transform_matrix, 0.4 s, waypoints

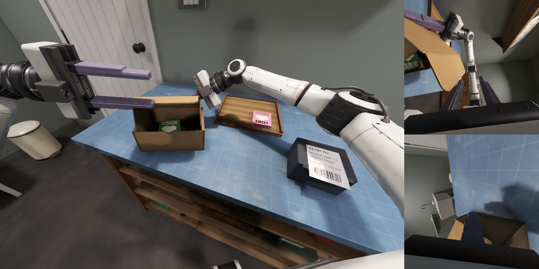R 641 -26 73, 20 81 -54, -46 -41 -79, 0. L 434 35 241, -17 -98 -10, 1 -11 99, 48. Base. Head -13 41. Camera 152 -18 353, 73 -16 -66, -22 -98 0
right matrix: 0.867 -0.455 0.204 0.641 -0.409 -0.414 0.813 -0.026 -0.286 -0.788 -0.545 0.073; gripper: 0.000
left matrix: 0.985 0.010 -0.170 0.434 -0.168 -0.105 -0.980 0.035 -0.027 0.994 -0.102 0.241; gripper: 0.048
base: 0.000 0.000 0.000
head: -0.219 0.721

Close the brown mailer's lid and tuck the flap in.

left matrix: 0.964 0.209 -0.165 0.469 -0.113 -0.238 -0.965 0.023 -0.241 0.948 -0.206 0.290
